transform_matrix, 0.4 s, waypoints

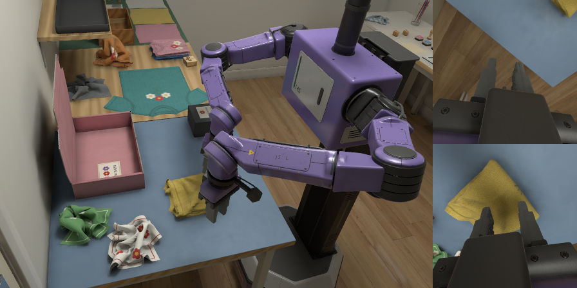R 450 57 93, 10 -2 -99, -87 49 -10, 39. L 518 282 174, 1 -3 -100, -88 -48 0, 27. Base. Camera 750 825 896, -28 -71 -64, -95 31 7
right matrix: -0.488 -0.867 0.102 0.450 -0.872 0.489 -0.018 0.057 -0.035 -0.098 -0.995 0.093; gripper: 0.039
left matrix: 0.479 -0.878 0.013 0.518 -0.877 -0.479 -0.028 0.282 0.030 0.002 -1.000 0.174; gripper: 0.027
base: 0.000 0.000 0.000

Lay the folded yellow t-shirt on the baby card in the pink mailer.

right matrix: -0.190 -0.975 0.116 0.440 -0.982 0.190 -0.010 0.070 -0.012 -0.115 -0.993 0.082
left matrix: 0.511 -0.860 0.006 0.514 -0.860 -0.511 -0.009 0.289 0.011 0.000 -1.000 0.177
